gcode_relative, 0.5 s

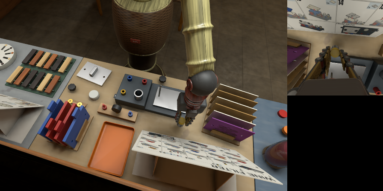R 667 335 94, 1 1 -100, 15 -99 -1, 28. Base. Camera 983 227 785, -49 -10 -87, -23 97 2

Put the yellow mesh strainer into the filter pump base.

G91 G1 X-37.5 Y-105.3 Z40.5 A-0.1 B-0.1 C2.8 S26.3
